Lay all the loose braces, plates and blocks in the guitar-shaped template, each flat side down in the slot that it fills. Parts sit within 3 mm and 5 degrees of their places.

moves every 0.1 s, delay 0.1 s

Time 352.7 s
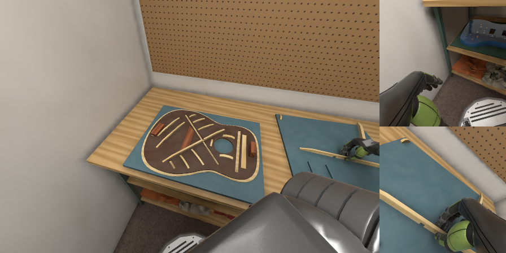C546 R673635335500600500532500595006t515537625i524558625m506558625r490540566l479539559e613594262 L437663231537592512558487420096t515512623i521394624m504394625r487393622l472396602e471595144 E471546

Rt501508498i499499499m500499499r500500499l500500499
Rt501510497i499499499m500499499r500500497l500500497
R499497500i499497499m500498499l501500497
R498492500t500507498i500496499m500497499r500500497
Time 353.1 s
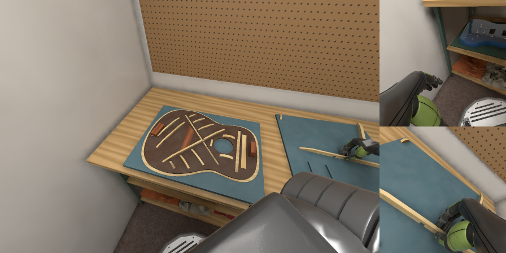C546 R673635335500600500532500595005t515538624i523558625m506558625r490540564l478539558e613594262 L437663231537592512558487420096t515512623i521394624m504394625r487393622l472396602e471595144 E471546

R498484501t500506498r500500497l501501498e505493496
R499479501m499496498l500500498
R499474501r500500497l500500498
R499471500r500501498l500500498
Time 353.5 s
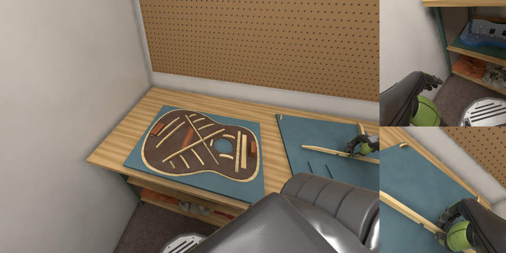C546 R674629335501600500532499595004t515538624i524557625m506558625r490540561l479540555e615591260 L437663231537592512558487420096t515512623i521394624m504394625r487393622l472396602e471595144 E471546

R498474500
R498479501
R499485501m500497499r500501499l500501499
R499491501
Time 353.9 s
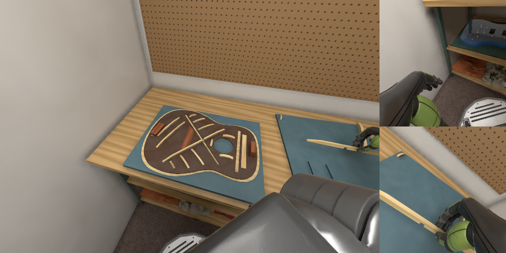C546 R674617335501600501532499595004t515538624i524557625m506557625r490541559l479540553e617586261 L437663231537592512558487420096t515512623i521394624m504394625r487393622l472396602e471595144 E471546

R499496501
Rr499501499
R498500500
hold
hold
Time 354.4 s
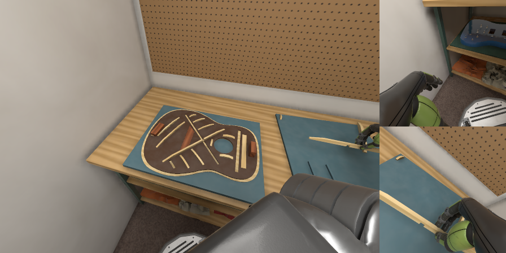C546 R674615335500600501532499595004t515538624i524557625m506558625r490542557l478541552e617586261 L437663231537592512558487420096t515512623i521394624m504394625r487393622l472396602e471595144 E471546

R492496502500497500500
R484493503500494500500
R474493505500490500500
R466495506500487500500
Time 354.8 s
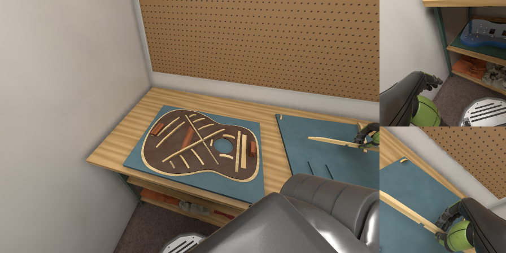C546 R670613336500600501528499596004t515538624i524557625m506558625r490542557l478541552e617586260 L437663231537592512558487420096t515512623i521394624m504394625r487393622l472396602e471595144 E471546

R459497508500484500500
R456499509500482500500
R454501509500481501500
R454501509501481501500
